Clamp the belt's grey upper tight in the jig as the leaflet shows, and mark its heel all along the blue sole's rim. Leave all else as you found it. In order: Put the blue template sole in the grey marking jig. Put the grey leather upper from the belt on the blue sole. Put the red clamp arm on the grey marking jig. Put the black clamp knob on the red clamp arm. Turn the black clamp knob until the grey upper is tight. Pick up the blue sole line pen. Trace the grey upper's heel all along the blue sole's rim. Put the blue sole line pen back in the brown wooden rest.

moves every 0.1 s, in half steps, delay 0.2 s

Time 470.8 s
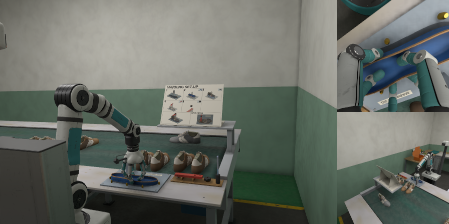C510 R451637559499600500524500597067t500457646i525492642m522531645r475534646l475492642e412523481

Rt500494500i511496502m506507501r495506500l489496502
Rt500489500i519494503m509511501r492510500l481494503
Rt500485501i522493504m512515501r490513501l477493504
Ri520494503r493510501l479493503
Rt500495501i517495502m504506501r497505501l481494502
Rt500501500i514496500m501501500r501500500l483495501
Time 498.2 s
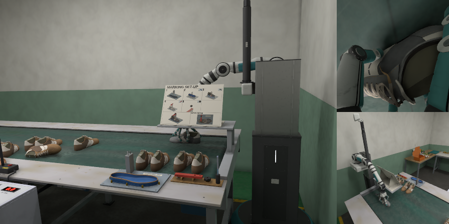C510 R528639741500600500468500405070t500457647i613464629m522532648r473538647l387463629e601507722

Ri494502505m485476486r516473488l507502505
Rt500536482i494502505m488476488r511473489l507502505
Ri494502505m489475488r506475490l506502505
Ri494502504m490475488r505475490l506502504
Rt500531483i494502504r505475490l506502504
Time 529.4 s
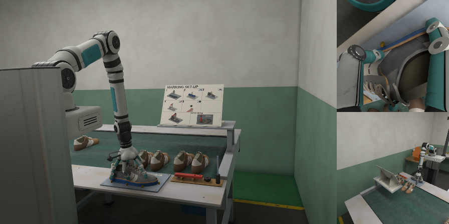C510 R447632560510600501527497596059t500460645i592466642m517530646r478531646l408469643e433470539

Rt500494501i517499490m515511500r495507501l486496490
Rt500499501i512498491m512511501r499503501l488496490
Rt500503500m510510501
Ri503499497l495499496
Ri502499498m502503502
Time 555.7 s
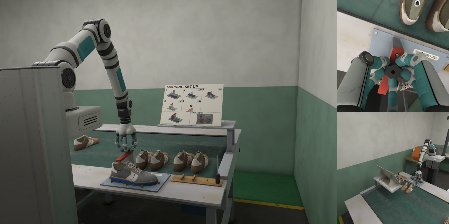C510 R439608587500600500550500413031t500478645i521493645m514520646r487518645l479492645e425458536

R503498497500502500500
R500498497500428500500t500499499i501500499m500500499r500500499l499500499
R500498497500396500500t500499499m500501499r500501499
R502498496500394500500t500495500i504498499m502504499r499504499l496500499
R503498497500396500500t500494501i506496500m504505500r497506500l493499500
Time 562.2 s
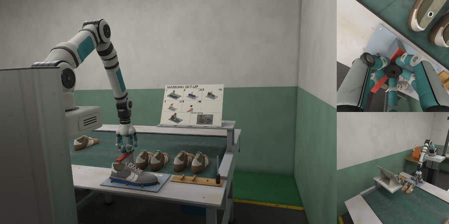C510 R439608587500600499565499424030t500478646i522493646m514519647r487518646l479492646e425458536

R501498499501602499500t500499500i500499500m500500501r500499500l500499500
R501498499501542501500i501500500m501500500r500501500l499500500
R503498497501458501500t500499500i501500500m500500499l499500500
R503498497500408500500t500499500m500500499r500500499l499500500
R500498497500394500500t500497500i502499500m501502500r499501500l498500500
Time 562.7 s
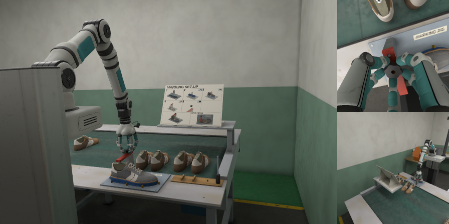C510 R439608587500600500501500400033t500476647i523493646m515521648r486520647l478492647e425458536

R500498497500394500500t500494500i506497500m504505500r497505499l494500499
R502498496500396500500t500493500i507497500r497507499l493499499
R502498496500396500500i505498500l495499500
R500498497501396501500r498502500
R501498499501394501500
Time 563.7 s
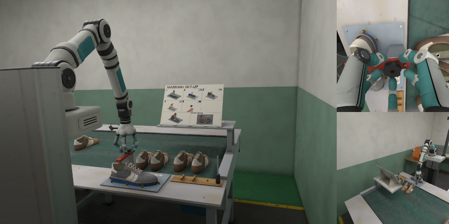C510 R439608587500600500592500540048t500469646i530490646m519525647r481526646l470490646e425458536

R501498499500396500500
R502500496500396500500t500502500i498500500m499499500r501499500l501501500
R502500496500396500500t500503499i496501499m497496499r502497499l504501499
R500498497500394500500t500501500i499500500m499499500r501500500l501500500
R501498499500394500500t500502499i498501499m498497499r502498499l503501499
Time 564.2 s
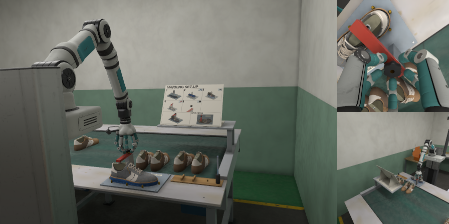C510 R439608587500600500519500598047t500469646i529490646m518525647r481525646l470490646e425458536

R501498499500396500500t500499501i501500501m500501501r500500501l499500501
R501498499500396500500
R500498497500396500500
R500498497500396500500
R500498497500396500500
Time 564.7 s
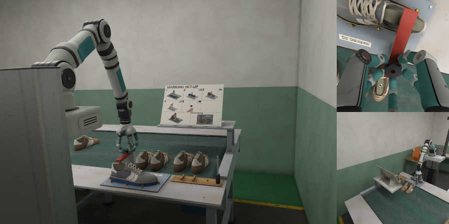C510 R439608587500600500438500578044t500470647i528491646m517524647r482524646l472491647e425458536

R501498499500396500500
R501498499500394500500
R502498496500394500500
R502498496500396500500
R501498499500396500500t500503500i497501500m498497500r502498500l503501500
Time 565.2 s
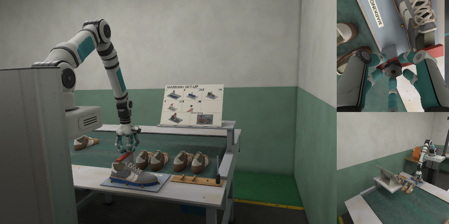C510 R439608587500600500401500483045t500470647i529491647m517524647r482524647l471491647e425458536

R501498499501396501500t500506500i495502500m497495500r504495500l506502500
R500498497501402501500i495502500m496495500r503496500
R500498497500438500500t500506500i495502500m496495500r503496500l506502500
Rt500506500i495501500m499498500r503496500l506502500
R501498499t500502499i498500499m498497498r501499499l503501499
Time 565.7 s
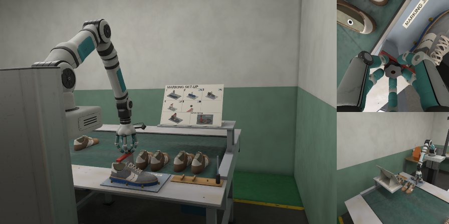C510 R439608587500600500447500415036t500474647i525492647m515521647r485521647l475492647e425458536

Rt500505497i492502496m494491495r504494496l508503495
R503498497500506500500t500508495i488503493m491487492r507491494l512504493
R501498499500542500500m492488493
R501498499500582500500l512504494
R500496497501602499500i488504494m491488493r506491495l513503493
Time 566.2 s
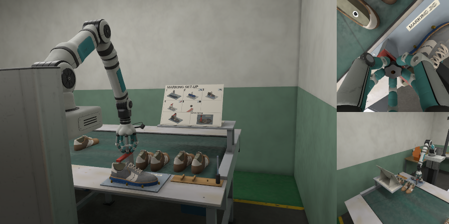C510 R439608587500600499454499411030t500478646i523493646m514519647r486519646l477493647e425458536

R500496497501604499500t500509496i487504494m490487492r507489494l515504493
R501496499500604500500t500510495i485505493m489486491r508488493l516504492
R501496499500604500500i484505492l517505491
R501496499500606500500m488486491
R500496497501606499500t500511495
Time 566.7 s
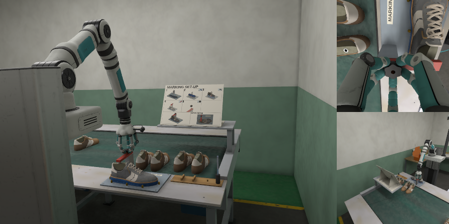C510 R439608587500600499401500486030t500478646i523493646m514519647r487518646l478493646e425458536

R500496497501604499500
R501496499501604501500
R501496499501606501500
R501496499500606500500
R501496499500604500500
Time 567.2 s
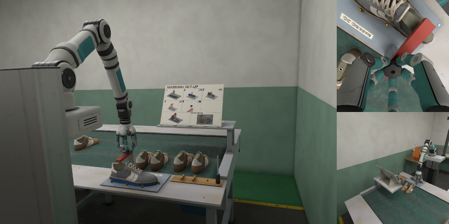C510 R439608587500600500432500573029t500478646i522493646m513519647r487518646l478493646e425458536

R500496497500604500500
R500496497500604500500
R501496499500604500500
R501496499500606500500
R501496499501606499500
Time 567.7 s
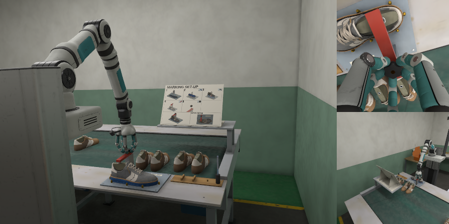C510 R439608587500600499512501599029t500478646i522493646m513519647r487518646l478493646e425458536

R501496499501604499500
R501496499500604500500
R501496499500606500500
R501496499500606500500
R501496499501604499500
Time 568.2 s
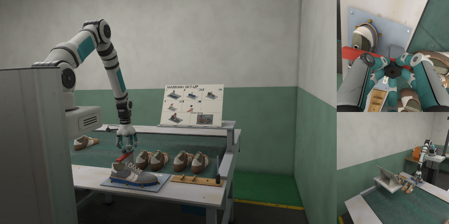C510 R439608587500600499592500538029t500478646i522493646m513519647r487518646l478493647e425458536

R501496499501604499500t500511494r509489493l517504491
R501496499500604500500
R501496499500606500500
R501496499501606499500
R501496499501604499500
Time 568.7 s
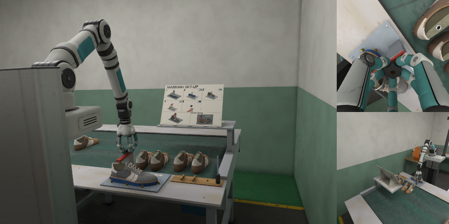C510 R439608587500600499589500454029t500478646i522493646m513519647r486518646l478493647e425458536

R501496499500604500500t500506497i491502496m494492496r505494497l510502496
R501496499500604500500t500501500i499500500m499499500r501499500l501500500
R501496499500580500500t500499500i501500500m500501500r499500500l499500500
R501498499500502500500t500499500r500500499
R501498499500428500500i501500499m500500499r500500499l500499499
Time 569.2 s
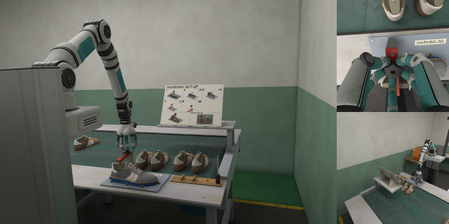C510 R439608587500600499513499401031t500477646i523493646m513519647r486518646l477492647e425458536

R500498497501396501500t500499499m501500499r500500499l499499499
R502498496501394501500t500495500i504498500m503503499r499503499l496499500
R502498496500396500500t500493500i506497500m506506499r498507499l494498500
R502498496500394500500t500493500r498507500
R500498497500394500500t500496500m503503500r498504501
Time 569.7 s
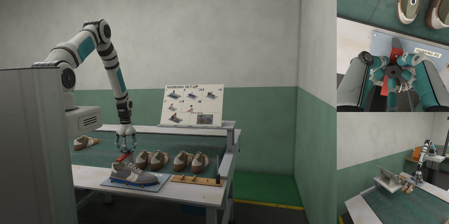C510 R439608587500600500559500419036t500475646i525493646m514522647r483520646l475492646e425458536

R500498497500396500500
R500498497500396500500i501500501
R501498499501396501500
R501498499501396501500
R503498497500396500500
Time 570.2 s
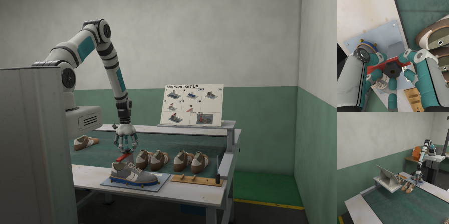C510 R439608587500600500600500503049t500468646i530490646m519526646r481526646l470490646e425458536

R502498496500394500500
R500498497500394500500
R500498497500396500500i498500499r501499500l501501500
R500498497500396500500
R501498499500396500500t500499500i499500500r501500500l500501500
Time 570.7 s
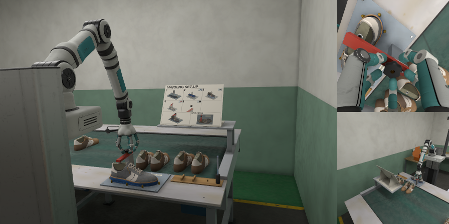C510 R439608587500600500555500584048t500468646i530491647m519526646r481526646l470490646e425458536

R501498499500396500500t500502500i499500500m499498500r501499500l501500500
R500500497500396500500t500504499i495502498m497495498r504495498l506502498
R500498497500396500500t500508497i488504495m493490496r507490495l512504495
R502498496500394500500t500500501i500500501m500500501r500500501l499500501
R503498497500394500500i504499502r497503502l496498502
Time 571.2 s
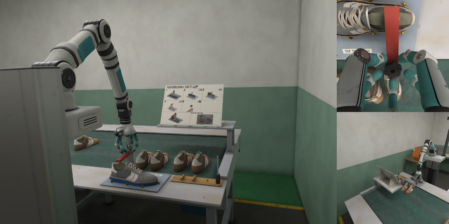C510 R439608587500600500454500589042t500471646i527491645m517524645r484523646l474491646e425458536

R501498499500396500500i506497503l493498503
R501498499500396500500i503499501l497499501
R500498497500396500500l499500500
R500498497500396500500
R500498497500396500500
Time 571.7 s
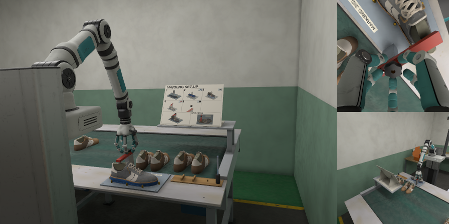C510 R439608587500600500401500513044t500470647i528491647m518524647r482524647l471490647e425458536

R501498499501396501500t500501500i499500500m499499500r501499500l501500500
R501498499501394501500t500505500i496501500m497496500r503497500l504501500
R503498497500394500500t500506500i495502500r503496500l505502500
R502498496500418500500t500506500i495502500m497495500r503496500l505502500
R500498497500460500500t500506500i495502500m497495500r503496500l505502500
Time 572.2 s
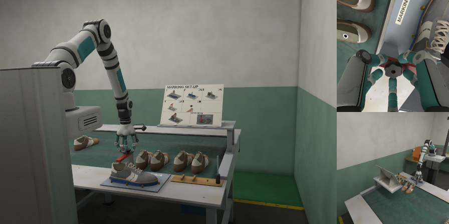C510 R439608587500600500426500433042t500471647i528491647m517524647r483523647l472491647e425458536

Rt500501500i495502500m497495500r503495500l505502500
Rt500505498i495501498m497496498r503496498l505501498
Rt500506496i491503495m494493495r506493495l508503495
R500500497500524500500t500507496i490504494m494493494r506493494l509503494
R501500499500564500500t500507496i489504494m493492494r507492494l510504494
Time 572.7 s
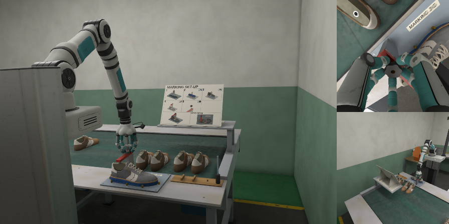C510 R439608587500600499456500410032t500477647i523492648m514519647r485519647l477492647e425458536

R500498497501594499500t500507497i488505494m493491495r507491495l511503495
R500496497503604500500t500508496i487505493m492490494r508490494l512503494
R500498497501604501500i486506493m491489494r508489494l513503494
R501498499500604500500t500510495i485506492m490489493r509489493l514504493
R501496499500606500500m490488492r510488492l515504492
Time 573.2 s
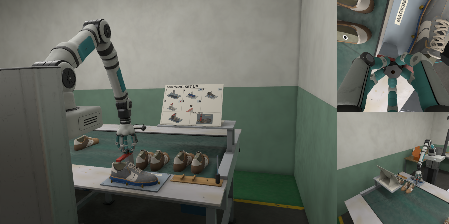C510 R439608587500600500409500459030t500478646i522492646m514518646r486518646l478493646e425458536

R499496499500606500500
R500496500500604500500
R501496499500604500500i485507491r510488493
R501496499501606499500
R500496500501606499500
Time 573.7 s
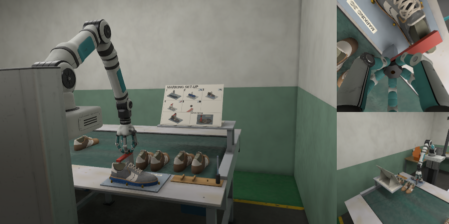C510 R439608587500600499414500551029t500478646i522492646m514518646r486518646l478493646e425458536

R500496500501604501500
R501496499501604501500
R501496499500604500500
R500496500500606500500
R501496499500606500500
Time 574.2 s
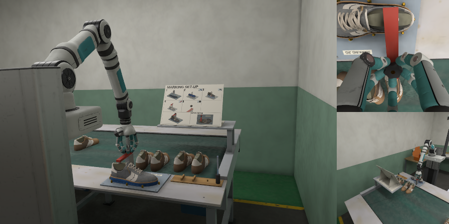C510 R439608587500600500493500600029t500478646i522492646m514518646r486518646l478493646e425458536

R501496499500604500500
R501496499501604499500i485508492m490489493r510489493l515503493
R501496499501606499500
R501496499500606500500
R501496499500604500500
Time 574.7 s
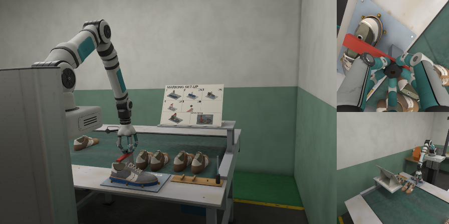C510 R439608587500600500571500570029t500478646i522492646m514518646r486518646l478493646e425458536

R501498499500604500500
R501496499503604500500
R501496499501606499500
R501498499500606500500
R501496499500604500500
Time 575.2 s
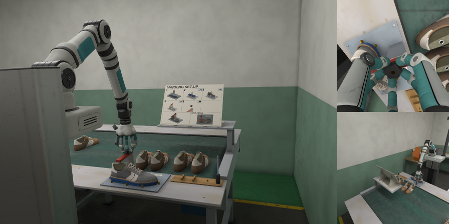C510 R439608587500600500598500481030t500478646i522493646m513518646r485518646l478493646e425458536

R503496497500604500500
R503498497500604500500t500508497i488505494m493490495r509491494l513503494
R500496497501606499500t500503499i495502498m497496498r504496498l505501498
R500496497501602499500t500499500i501500500m500501500r499500500l499500500
R500498497500542500500r499500500
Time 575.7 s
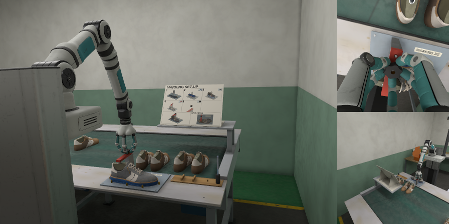C510 R439608587500600499532499405030t500478646i522493646m514519646r485518646l478493646e425458536

R502498496500458500500t500499500m500501500r499500500l499499500
R500498497500408500500i500500499r500501499
R500498497500394500500t500498500i502499500m502502500r500503500l498499500
R501498499500394500500t500493499i506498500m504505499r498506499l494498500
R503498497501396501500t500492499m505505499
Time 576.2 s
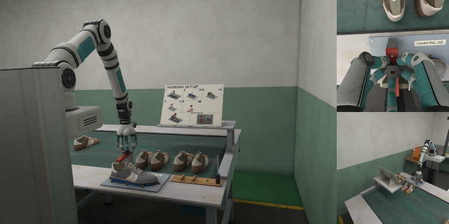C510 R439608587500600500533500406034t500476646i524493646m514520647r483519647l476492646e425458536

R503498497501396501500t500494500m503504500r498504500
R502498496500396500500t500498501i503499501m502502501
R500498497500394500500m500500501
R500498497500394500500l499500500
R500498497500396500500
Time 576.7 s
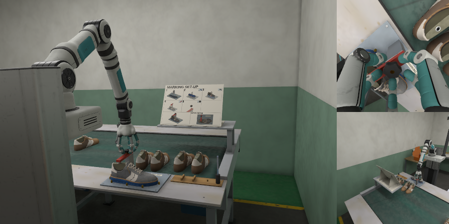C510 R439608587500600500596500474048t500468646i529491646m519526646r481525646l471490646e425458536

R500498497500396500500
R501498499500396500500
R501498499500396500500
R501500499500396500500
R500500497500396500500i499500500m499499500
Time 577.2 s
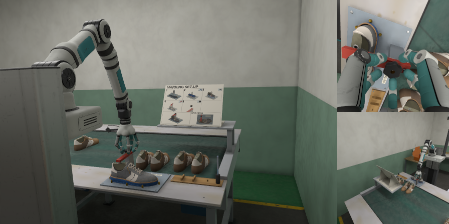C510 R439608587500600500576500564047t500468647i530491647m518525647r481525646l470490646e425458536

R502498496500396500500t500504499i494501498m496495498r503496499l505502499
R502496496500394500500t500502500i498500500m499499500r501499500l502501500
R501498499500394500500t500503499i495501499m497496499r503497499l504501499
R501498499500396500500t500499501i502500501m501502501r500501501l499500501
R500498497500396500500t500499500
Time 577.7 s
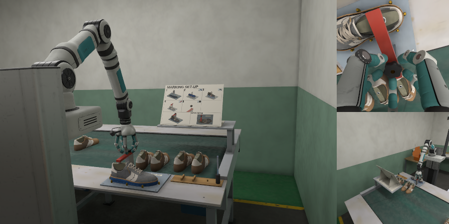C510 R439608587500600500481500598042t500471646i527491646m516523646r483524646l472491646e425458536

R500498497500396500500
R500498497500396500500m501501500
R501498499500396500500
R501498499500394500500
R501498499500394500500
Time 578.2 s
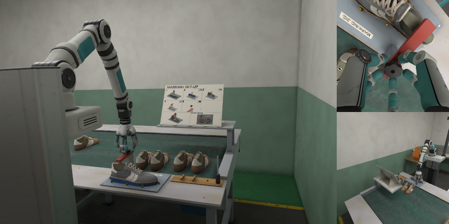C510 R439608587500600500409500541044t500470646i528491647m517524647r483524647l472491647e425458536

R500498497500396500500
R502498496500396500500
R502498496501396501500t500502500i497500500m499498500r502498500l504501499
R501498499501396501500t500505500i494502500m497495500r504495500l507502499
R501498499500402500500t500509500i491503500m495492500r505492500l510503500
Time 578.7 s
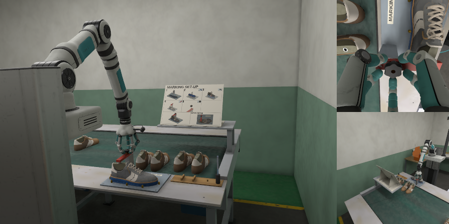C510 R439608587500600499410500457044t500470646i529491647m517524647r483524647l471491647e425458536

R500498497500438500500t500511500i490503500m493491500r506491500l510503500
Rt500501500i494502500m497496500r501499500l505501500
R500502494500496500500t500503498i496501498m498496498r504496497l503501498
Rt500507496i491502494m495491494r508491494l508503495
Rt500510495i485505491m491487491r511487491l514506491
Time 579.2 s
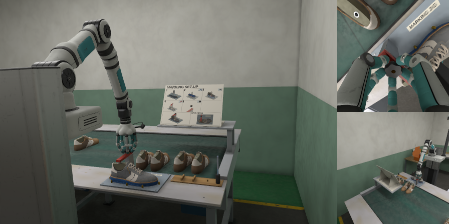C510 R439608587500600500455500410034t500475648i522493649m514520649r484520649l479493648e425458536

R501500499500508500500t500514493i479507487m487482488r515482488l521508488
R500500497500544500500t500521488i469511479m481474479r521474479l530511479
R500498497500582500500t500524486i466512475m479471475r523471475l533511475
R502498496500602500500i466513474m478472475l533510475
R502498496500606500500i467514474
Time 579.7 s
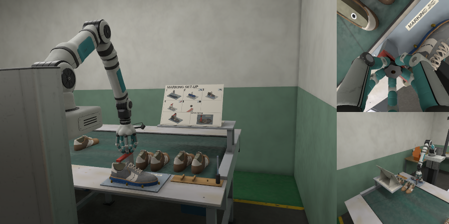C510 R439608587500600500438500421029t500478646i521491646m514518646r486518647l480494646e425458536

R502498496500604500500t500523486i467515475l533508476
R500498497500604500500
R500498497500606500500
R500498497500606500500
R500498497500604500500
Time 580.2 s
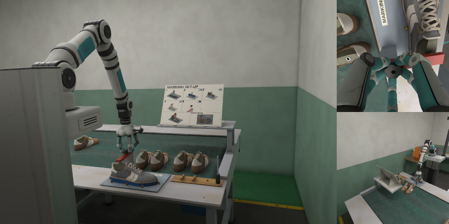C510 R439608587500600499400500496029t500478646i521491646m514518646r486517646l480494646e425458536

R500498497501604499500
R500498497501604499500i467516475m477473476l534507476
R499498499500604500500
R500498500500606500500
R500498500500606500500
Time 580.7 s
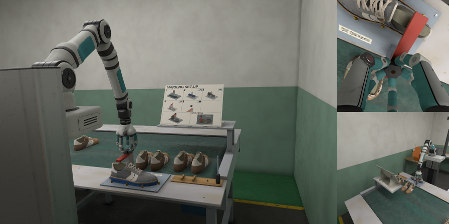C510 R439608587500600500447500585029t500478646i521492646m513518646r486517646l480493646e425458536

R500498500501604501500
R500498500501604501500
R500498500500606500500
R500498500500606500500t500523485i468516475r523473475
R500498500501604499500
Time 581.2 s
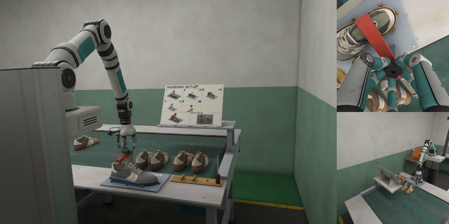C510 R439608587500600500531500595029t500478646i521492646m513518646r485517646l480493646e425459536

R500498500501604499500
R501498501500606500500
R501498501500606500500t500522486i469517476l534505476
R503498500500606500500i470520476m474475476r520470475l535502476
R501496501503606500500i471524476m471478476r516468476l536497476
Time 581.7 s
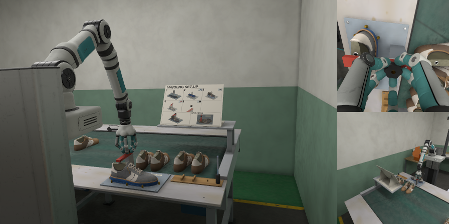C510 R439609586500600499598500520028t500479645i519489646m517516646r489520646l479497646e425459536

R503496503501586499500i472526476m469480476r513467476l536494476
R504496502500558500500i472528475m467481476r511465476l536491476
R504496502500544500500i473530475m466482476r510465476l537489476
R501498499500490500500i473531474m465482475r509464475l537487475
Rt501522487i474533474m464483475l537486475
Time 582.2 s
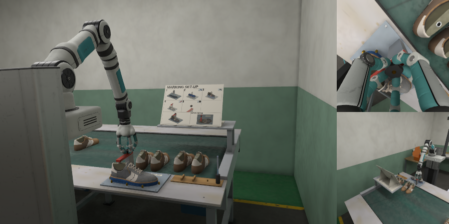C510 R439609586500600499587500451029t500479645i518486646m520513646r493521646l480500645e425459536

hold
hold
R502498496500504500500t501522487i474532474m466482475r511464475l539487474
R502498496500498500500t501514493i478519484m478486486r511478486l527492486
R502498496500484500500t500502499i497504499m496498499r502496499l505499499
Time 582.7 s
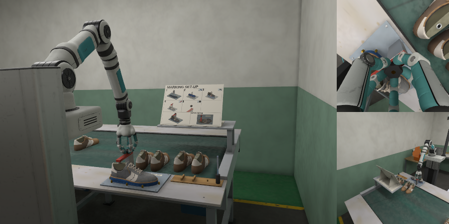C510 R439609587500600499592500460028t500479645i519488646m517515646r490519646l479497646e425459536

R502498496500474500500t500499500i501500500m501500500r501501500l500501500
R500500497500474500500m501500500r501501500l500501500
R500500497500476500500t500500499i500500499m500500499r502501499l499500499
R500498497500482500500t500500499i500500499m500500499r501502499
R500492497500488500500t500496499i503499499m502502499r500504499l496499499
